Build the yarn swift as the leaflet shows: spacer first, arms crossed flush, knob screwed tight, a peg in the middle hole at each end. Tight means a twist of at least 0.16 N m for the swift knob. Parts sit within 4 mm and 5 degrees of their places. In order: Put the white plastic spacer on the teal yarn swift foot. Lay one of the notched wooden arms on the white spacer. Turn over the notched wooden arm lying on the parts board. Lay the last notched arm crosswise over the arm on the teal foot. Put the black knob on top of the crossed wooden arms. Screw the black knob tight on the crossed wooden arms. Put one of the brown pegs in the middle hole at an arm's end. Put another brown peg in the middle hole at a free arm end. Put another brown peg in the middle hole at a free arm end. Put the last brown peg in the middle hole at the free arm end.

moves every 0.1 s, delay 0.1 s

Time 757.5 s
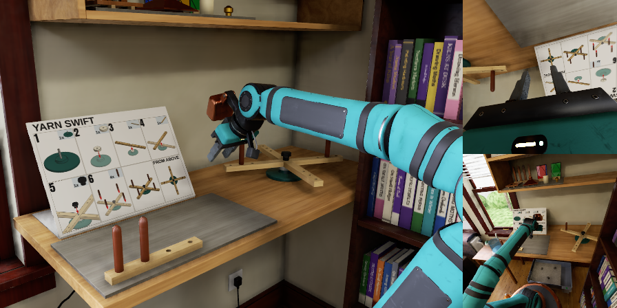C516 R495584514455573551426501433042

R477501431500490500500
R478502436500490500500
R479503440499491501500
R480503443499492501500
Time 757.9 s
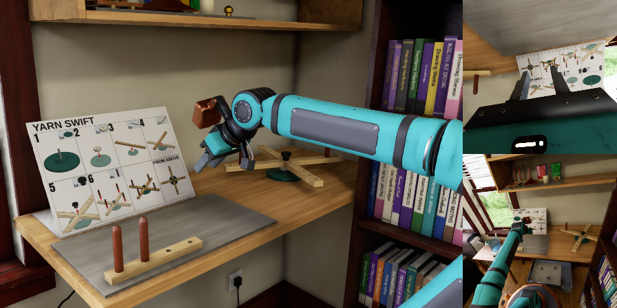C516 R488584492449572547433502425042

R481504445499493501500
R482506447500493500500
R482507449500493500500
R482508449499494500500
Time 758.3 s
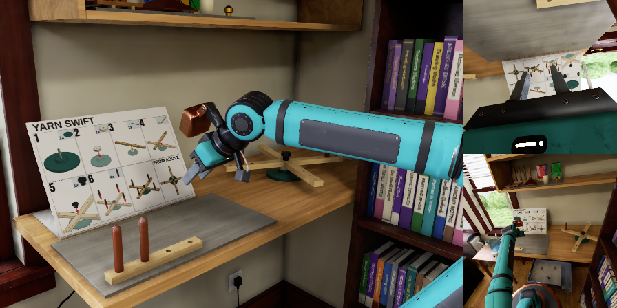C516 R482585474446572543439502420042

R481509449499494501500
R481510449499495501500
R482511449500495501500
R480514448500495500500
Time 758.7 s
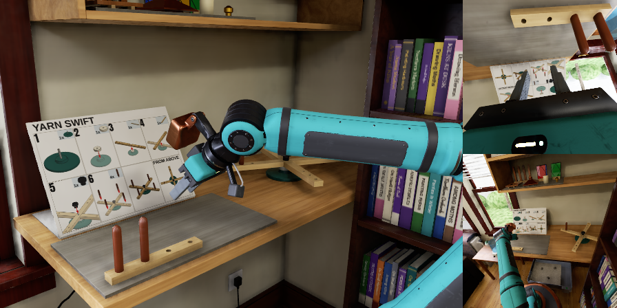C516 R477588458443572540444501417042

R477518446500494500500
R474521453
R474522469499496500500
R478519485
